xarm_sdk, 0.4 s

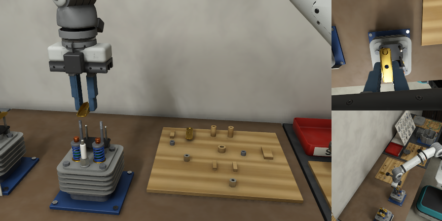R 462 525 194, 1 -1 -100, 0 -100 1, 18. Base. Camera -137 285 450, 91 12 -40, 13 -99 0
arm.set_servo_cartesian([462.2, 524.9, 193.6, 179.7, -0.4, 0.3])
arm.set_gripper_position(140)
base.move(0.0, 0.0, 0.0)

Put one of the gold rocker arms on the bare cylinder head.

arm.set_servo_cartesian([447.5, 534.5, 184.4, 179.8, -0.2, 0.3])
arm.set_gripper_position(70)
base.move(-0.2, 0.0, 0.0)
